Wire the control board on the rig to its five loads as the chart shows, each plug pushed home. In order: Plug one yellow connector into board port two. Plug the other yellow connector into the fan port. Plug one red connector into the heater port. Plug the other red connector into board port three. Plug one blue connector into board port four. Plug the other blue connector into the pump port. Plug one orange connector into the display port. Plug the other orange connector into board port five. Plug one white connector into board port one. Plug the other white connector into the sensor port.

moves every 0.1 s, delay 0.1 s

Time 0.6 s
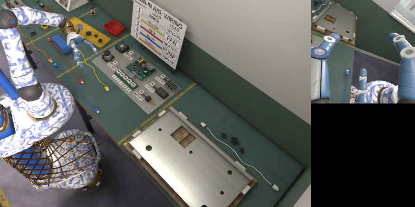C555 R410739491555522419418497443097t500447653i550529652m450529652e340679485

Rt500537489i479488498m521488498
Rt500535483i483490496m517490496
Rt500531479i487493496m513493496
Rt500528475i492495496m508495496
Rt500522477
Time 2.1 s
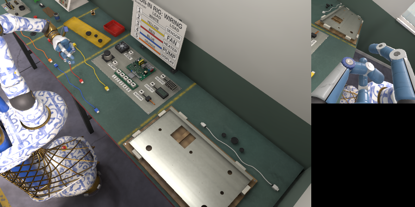C555 R395739488569522431430497429030t500527600i518511647m482511647e327679468

Rt500501501 B487487527
hold
hold
Rt500500502
Rt500500502
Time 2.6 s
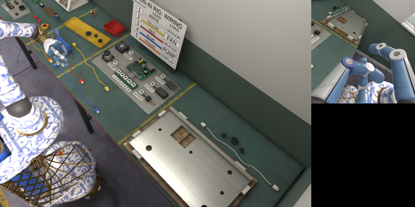C555 R389739485575522438436497423031t500528601i518511647m482511647e323679460

hold
hold
hold
hold
R502500501500499500500
R507501505500497500500
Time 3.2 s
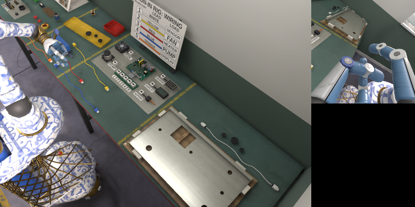C555 R389739485575522437436497423031t500528603i518511647m482511647e323679460

R514502511499493501500
R522504519498489501500
R528504526497484502500e499503507
R534505533495480502500e498504508
R538505541492475503500e500504509
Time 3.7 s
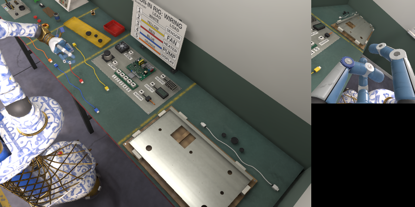C555 R398740493583522448448494415031t500528603i518511647m482511647e323680462

R541506548489471504500e502505510
R540508554485468504500e502505510
R536512558481464504500e503506511
R531517561476461505500e504506512
R525525559470460507500e505507513
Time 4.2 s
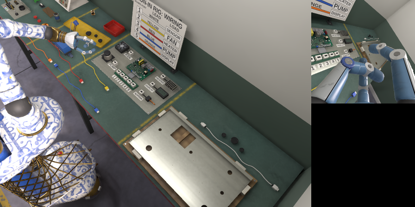C555 R419744519597520489495470405031t500528603i518511647m482511647e323684470

R517535554465459508500e507508513
R508544545461458508500e508508513
R499551536457456509500e508509515
R489555530454455508500e508511516
R480553526450452506500
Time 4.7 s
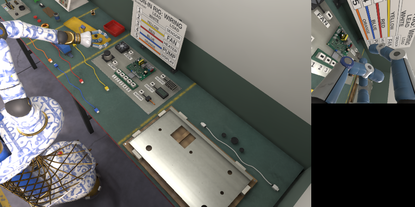C555 R426765547583543536555426461031t500528603i518511647m482511647e326689479

R474548521448449503500
R472543511446447501500
R476538497446449501500e507519520
R482531482446453501500e504523521
R489523470448457502500e505523520
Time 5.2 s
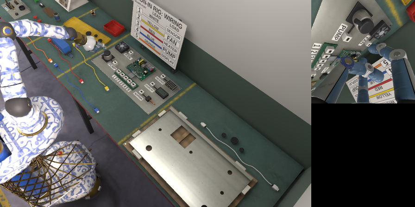C555 R413790554546583532538449577031t500528603i518511647m482511647e329699489

R497513462450463503500e506522518
R501503459452469504500e506522517
R504495459456475505500e506521515
R505489463460480505500e505519513
R505485468465485505500e504517511
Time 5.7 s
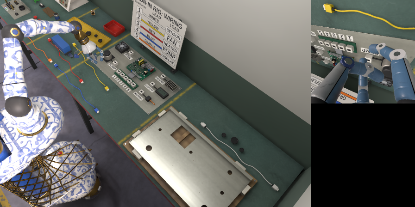C555 R411796534536591479479530593031t500528603i518511647m482511647e331709498

R504484474471489504500e504515509
R503485480477492503500e503513507
R502488486483495502500e502510506
R501492492489498501500e502507504
R501496497495499501500e501504502
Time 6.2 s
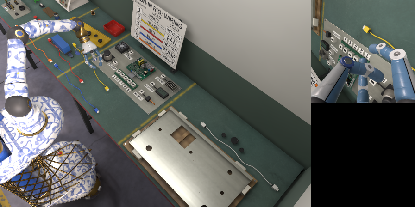C555 R413788521538575446459566564031t500528603i518511647m482511647e332715502

R500499499
hold
hold
R502506496
R504514492
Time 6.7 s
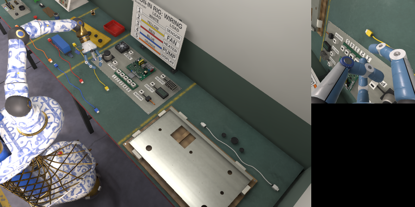C555 R413788520538573444458568560031t500528603i518511647m482511647e332716502

R507524486
R510532481499499499500
R511535479
R510533480
R507524485
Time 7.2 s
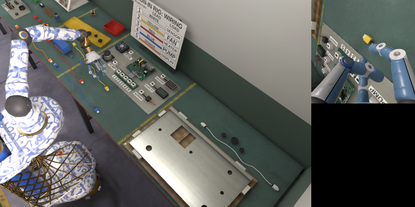C555 R418802511539572443458569559031t500528603i518511647m482511647e334720504

R504515491e500509504
R501507496e499505502
hold
R500500499500500500500
hold
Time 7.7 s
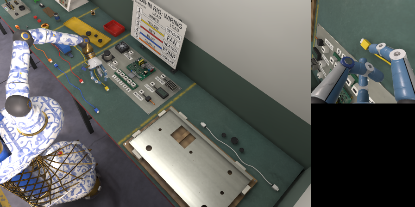C555 R419808507539572443458569559031t500528603i518511647m482511647e334723505

R501501499
R505508493
R510516488
R509518488
R506514492
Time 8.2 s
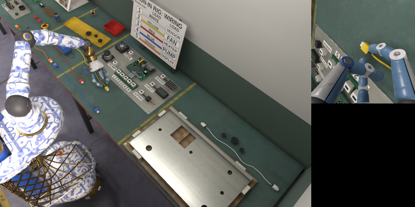C555 R422813504539572443458569559031t500528603i518511647m482511647e336725506

R503508495
R502505497
hold
hold
hold
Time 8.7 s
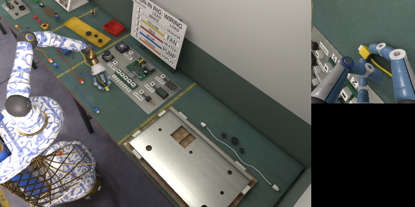C555 R423816502539572443458569559031t500528603i518511647m482511647e338727507

hold
Ri492495500m508495500
Ri489494499m511494499
Ri489493498m511493498
Ri486493496m514494496
R500500499i484495494m516495494
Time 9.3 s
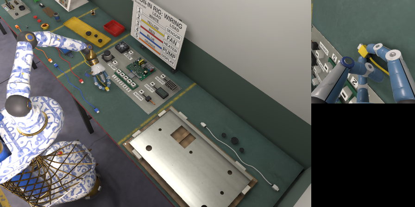C555 R423816502539572443458569559025t500528603i515506648m485506648e338727507

hold
Ri484498494m515498494
hold
hold
hold
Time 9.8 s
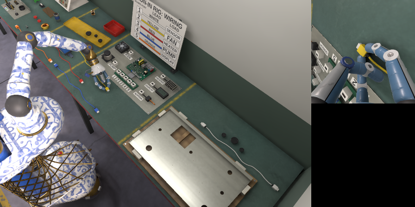C555 R423816502539572443458569559023t500528603i515504649m485504649e338727507

Ri485495492m516495492
Ri484495492
hold
Ri485498493m516497492
hold
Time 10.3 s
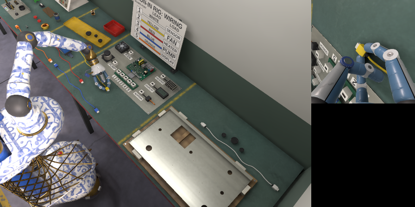C555 R423816502539572443458569559023t500528603i515502648m485502648e338727507

Rm516498493
hold
hold
hold
Ri483497491m517497491
Ri482496491m518496491
